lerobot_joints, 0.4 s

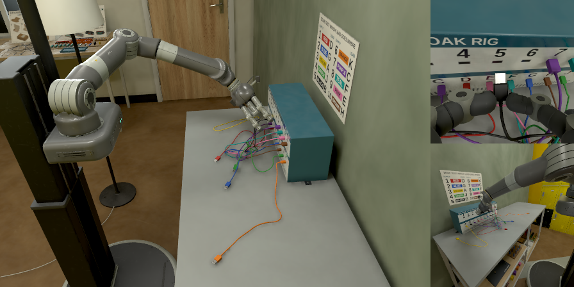R joints -78 80 -69 91 50 30 96, 734 273 161, 67 -27 -69, -19 -96 19, 10, tips 0 -19 158, 30 94 176, 0 14 161, -30 95 177. Torso joints 892. Base. Camera 510 -1015 893, 0 83 -55, 100 -4 -5
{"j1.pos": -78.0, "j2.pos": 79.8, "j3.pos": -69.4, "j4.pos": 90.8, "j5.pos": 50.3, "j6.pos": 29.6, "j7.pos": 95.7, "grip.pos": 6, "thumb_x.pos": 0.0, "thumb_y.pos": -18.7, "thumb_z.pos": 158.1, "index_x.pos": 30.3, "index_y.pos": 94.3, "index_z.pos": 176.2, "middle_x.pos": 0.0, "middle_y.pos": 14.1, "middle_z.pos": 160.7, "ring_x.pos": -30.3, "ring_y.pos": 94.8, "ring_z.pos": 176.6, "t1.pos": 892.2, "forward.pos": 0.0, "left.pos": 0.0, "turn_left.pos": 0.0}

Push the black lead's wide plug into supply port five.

{"j1.pos": -74.4, "j2.pos": 81.6, "j3.pos": -70.4, "j4.pos": 85.1, "j5.pos": 47.7, "j6.pos": 36.1, "j7.pos": 97.9, "grip.pos": 0, "thumb_x.pos": 0.0, "thumb_y.pos": -11.7, "thumb_z.pos": 155.1, "index_x.pos": 30.3, "index_y.pos": 94.9, "index_z.pos": 175.9, "middle_x.pos": 0.0, "middle_y.pos": 3.1, "middle_z.pos": 154.8, "ring_x.pos": -30.3, "ring_y.pos": 95.4, "ring_z.pos": 175.8, "t1.pos": 892.3, "forward.pos": 0.2, "left.pos": 0.0, "turn_left.pos": 0.0}
